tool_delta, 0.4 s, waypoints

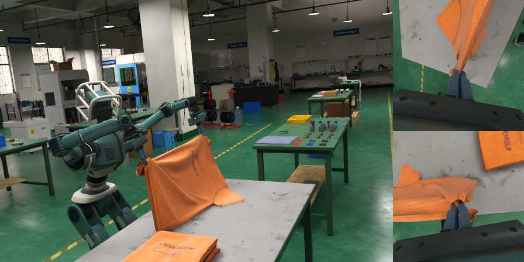R -268 385 1605, 34 94 2, -41 16 -90, 4. L 6 378 2128, 26 95 -16, -84 31 44, 3. Base. Camera 1512, -1 16 99, 100 9 0

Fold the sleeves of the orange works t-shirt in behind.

R480485428504513497498 L495519427514503501501 B500500500
